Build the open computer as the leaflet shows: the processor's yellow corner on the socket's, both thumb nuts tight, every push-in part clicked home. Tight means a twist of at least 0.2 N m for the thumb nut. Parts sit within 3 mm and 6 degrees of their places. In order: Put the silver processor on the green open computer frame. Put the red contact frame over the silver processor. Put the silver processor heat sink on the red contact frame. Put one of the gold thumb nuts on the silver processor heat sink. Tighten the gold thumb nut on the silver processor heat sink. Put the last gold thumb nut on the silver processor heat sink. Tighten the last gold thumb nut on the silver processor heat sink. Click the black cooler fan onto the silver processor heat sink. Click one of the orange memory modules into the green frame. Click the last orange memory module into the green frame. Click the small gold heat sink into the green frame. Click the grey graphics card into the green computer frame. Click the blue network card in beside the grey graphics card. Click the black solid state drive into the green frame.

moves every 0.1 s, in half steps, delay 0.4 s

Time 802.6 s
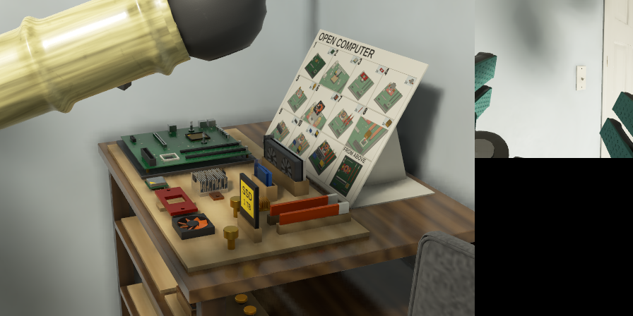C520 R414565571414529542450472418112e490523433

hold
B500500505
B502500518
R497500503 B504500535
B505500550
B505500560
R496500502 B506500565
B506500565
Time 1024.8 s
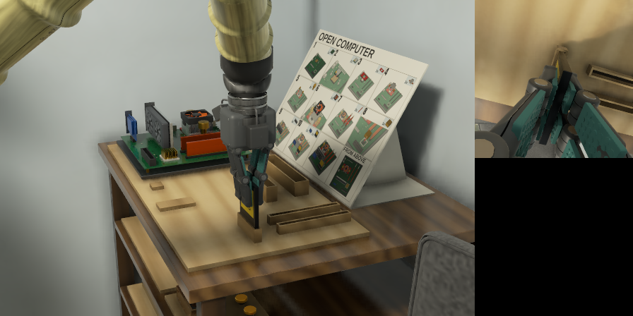C520 R501613518501600500593500536006e484490419

R499462501500498500500
R496450502
R495446506e487486485
R482448527e489480509
R466454553e487470540
R448472578e489468572
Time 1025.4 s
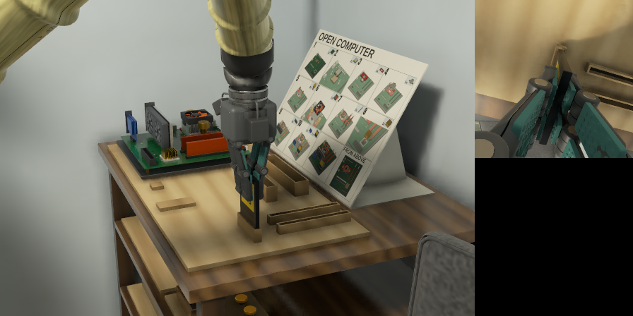C520 R501609518500600500593500536006e483489417

R437488589e491470591
R433496594e491474599
R435498595e489478599
R435500595e486482599
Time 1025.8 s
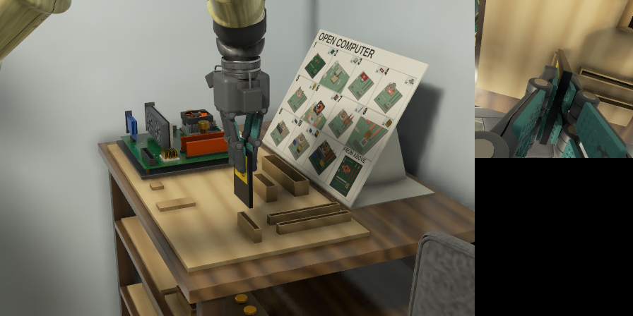C520 R497598524501600500593500537006e480484420

R435500595501502501500e484486598
R435498595e481490598
R435500595e479492595
R435500595e476496595
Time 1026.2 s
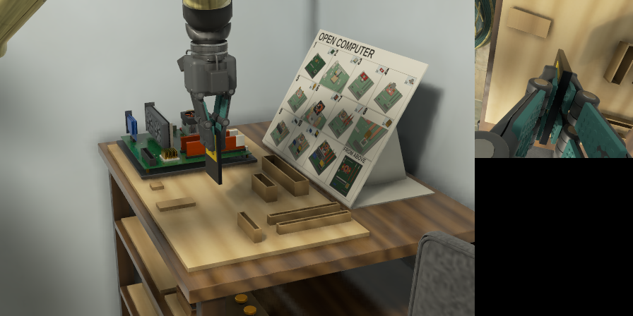C520 R484596544501600499593499537006e477477441

R435500595e473498593
R437498592e471502589
R440500589e470504584
R447504576e474508574
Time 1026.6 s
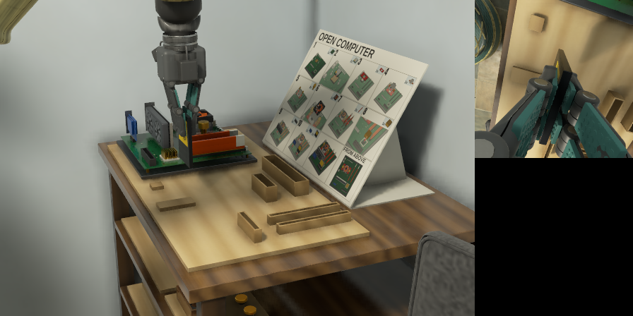C520 R468596567501600498593500536006e471474469

R458508562
R473514540
R486518523
R495514509
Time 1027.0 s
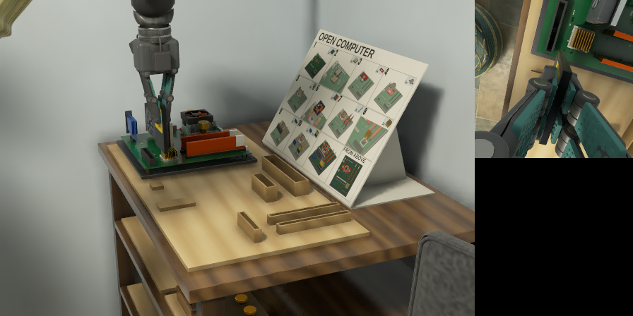C520 R456596584501600498593500536006e466475484

hold
R500498500
hold
R500500500
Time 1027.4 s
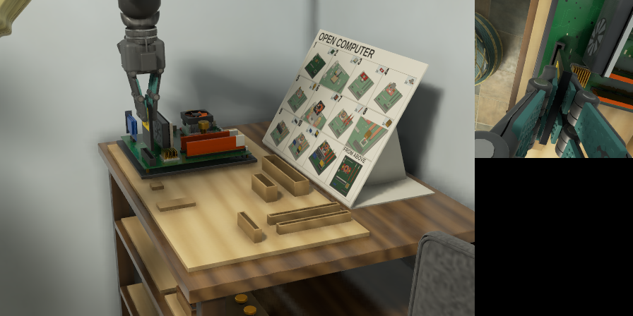C520 R449599595501600499593500536006e463477495

R500504500
R499508499
R497510497
R497510497499500501500
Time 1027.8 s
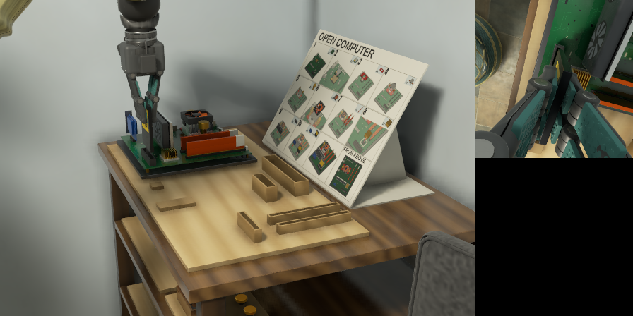C520 R449599595501600499593500536006e463477495

R499510499
R500512500
R500512500
R500510500
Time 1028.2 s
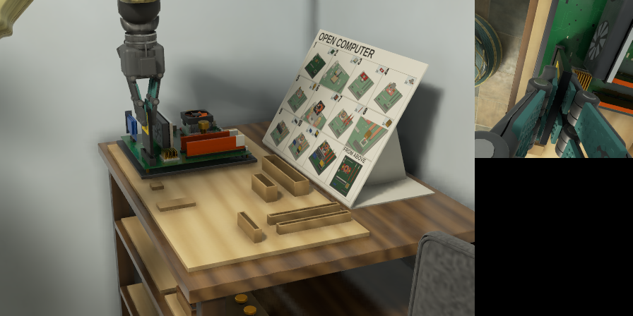C520 R449601594501600499593500536006e463477496

R500510500
R500512500
R497512500
R497510500
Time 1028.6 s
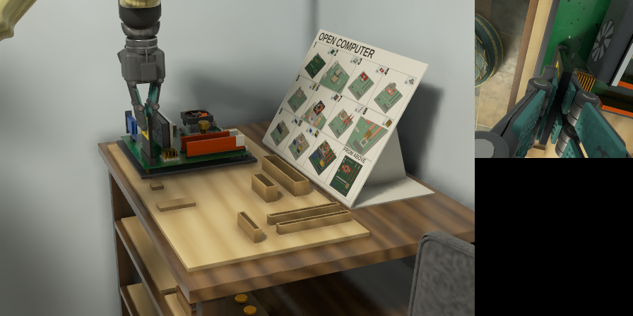C520 R449604594500600499593501536006e463478497

R499510499
R500514500
R500520500
R500524500e509512508
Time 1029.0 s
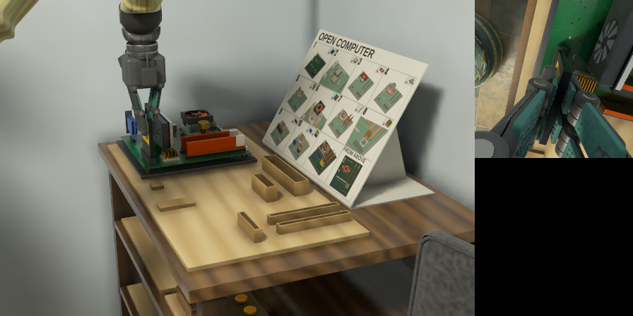C520 R449606594500600499593500536006e463479499

R501500501
R500500500
hold
hold
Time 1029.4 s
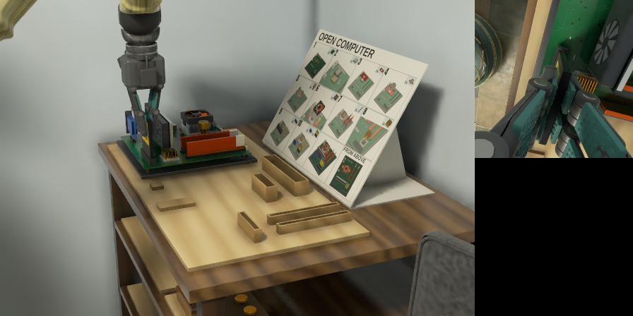C520 R449606594500600499593500536006e463479499

hold
hold
R500498500
R500496500
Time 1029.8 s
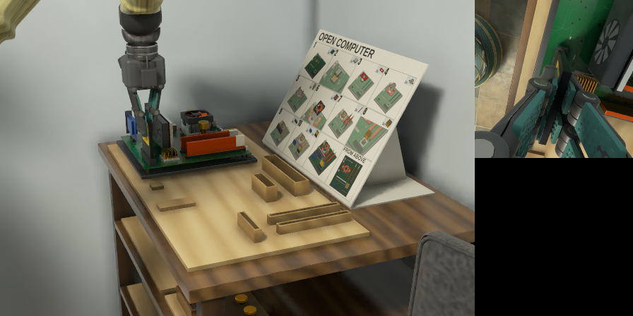C520 R449607594500600499593501536006e464480498

hold
hold
R500498500
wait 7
R500500500500500500524
hold
hold
hold
R497494500
R497468500500498500500
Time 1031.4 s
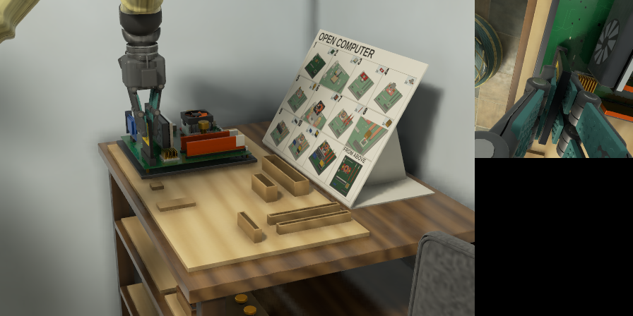C520 R449606594500600499593501536016e464479498

R499438499501498499500
R499408499503500497500
R497390497508500497500e483456440
R493390490527500489500e475442410
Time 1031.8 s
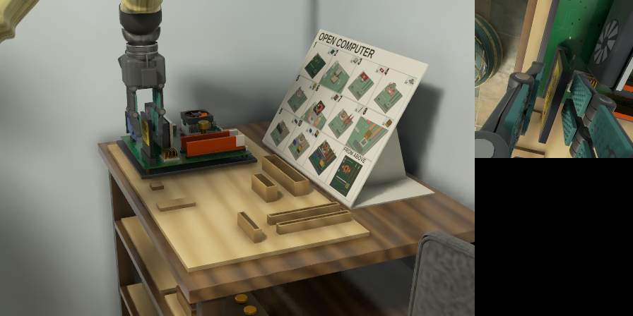C520 R449604594500600499593501537031e463478497

R491406478542500482500e456426392
R488434472550500476500e438424397
R485460475553500476500e438436411
R487482479546498480500e421442441
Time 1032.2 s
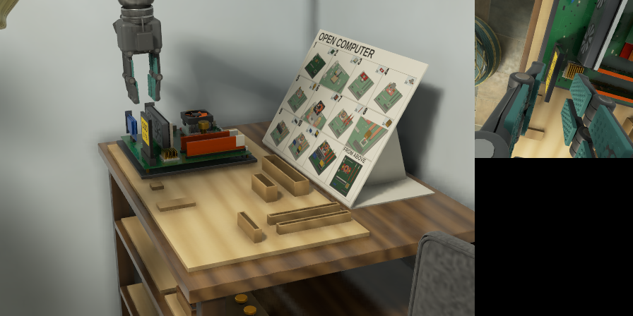C520 R448582593504600509593493536031e459468483

R490492482536498485500e385436476
R493496487521500492500e407456497
R493498496e460482501
R503502500500500500500e493498502
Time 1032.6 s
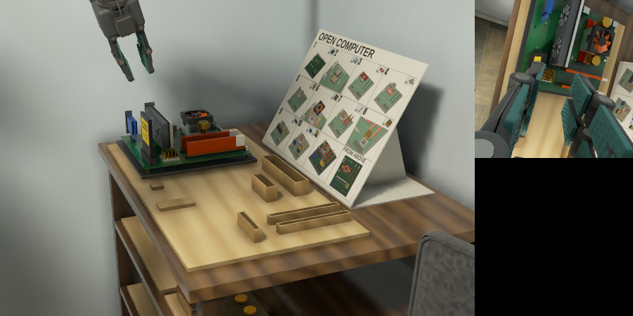C520 R446572588520587544589465529031e444453465

Re501500501
hold
hold
R496500502
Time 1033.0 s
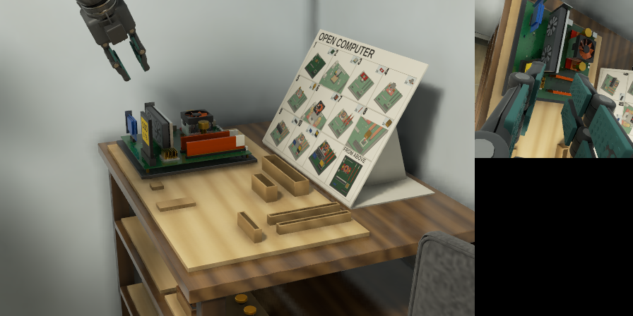C520 R445572586523582552588459525031e432447464

hold
R497500500
hold
hold
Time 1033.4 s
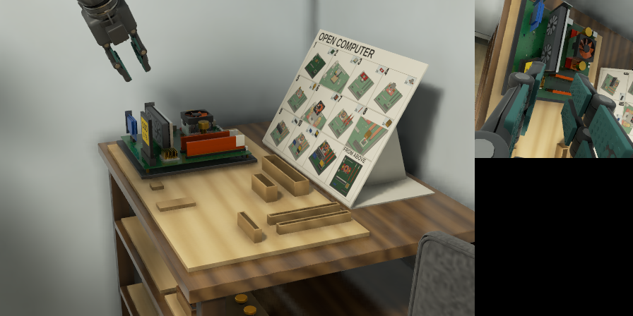C520 R445572586523582552588459525031e432447465

hold
hold
hold
hold
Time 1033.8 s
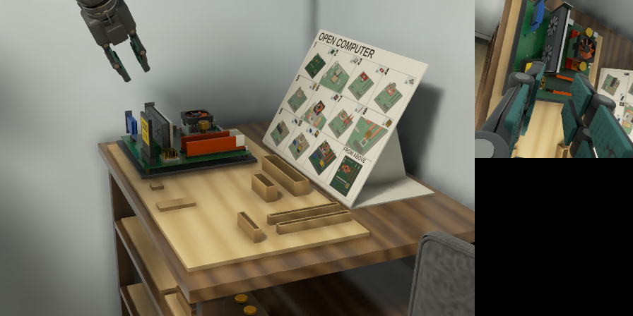C520 R444572586523582552588459525031e432447465

hold
hold
hold
hold
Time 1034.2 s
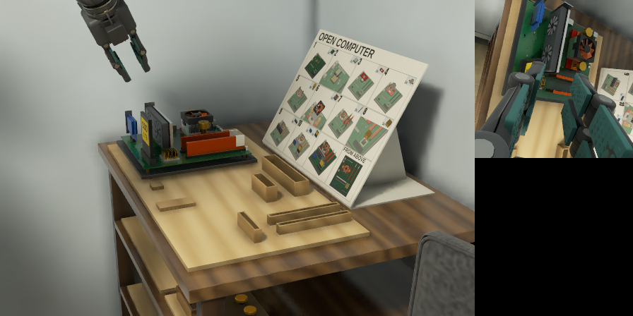C520 R445572586523582552588459525031e432447465

hold
hold
hold
hold
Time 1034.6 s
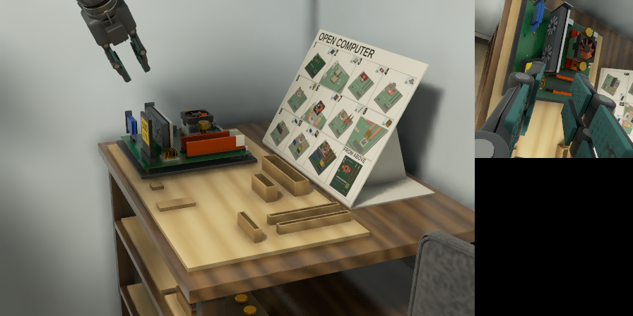C520 R445572586523582552588459525031e432447465

done
